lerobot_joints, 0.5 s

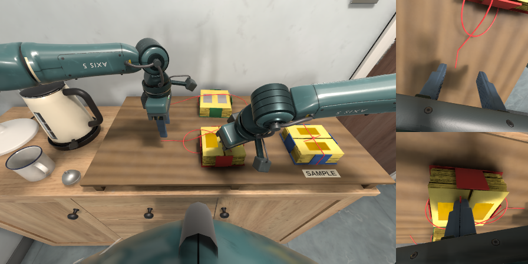R joints 102 40 -106 127 -110 67 -112, 417 -87 927, 37 18 -91, -41 91 1, 0. L joints 100 28 -100 93 -82 84 -26, 480 102 938, 0 1 -100, -100 0 0, 50. Torso joints 354. Base. Head 0 45. Camera 111 0 1285, 71 0 -71, 0 -100 0
{"right_j1.pos": 102.3, "right_j2.pos": 40.2, "right_j3.pos": -105.8, "right_j4.pos": 126.9, "right_j5.pos": -109.6, "right_j6.pos": 66.9, "right_j7.pos": -112.3, "right_grip.pos": 0, "left_j1.pos": 99.9, "left_j2.pos": 28.3, "left_j3.pos": -100.3, "left_j4.pos": 93.0, "left_j5.pos": -81.7, "left_j6.pos": 84.3, "left_j7.pos": -26.4, "left_grip.pos": 45, "t1.pos": 354.3, "forward.pos": 0.0, "left.pos": 0.0, "turn_left.pos": 0.0, "pan.pos": 0.1, "tilt.pos": 45.0}

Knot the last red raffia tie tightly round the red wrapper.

{"right_j1.pos": 102.3, "right_j2.pos": 40.2, "right_j3.pos": -105.8, "right_j4.pos": 126.9, "right_j5.pos": -109.6, "right_j6.pos": 67.0, "right_j7.pos": -112.3, "right_grip.pos": 0, "left_j1.pos": 95.3, "left_j2.pos": 27.1, "left_j3.pos": -102.7, "left_j4.pos": 90.1, "left_j5.pos": -85.4, "left_j6.pos": 80.5, "left_j7.pos": -24.7, "left_grip.pos": 20, "t1.pos": 354.3, "forward.pos": 0.0, "left.pos": 0.1, "turn_left.pos": 0.0, "pan.pos": 0.2, "tilt.pos": 45.0}
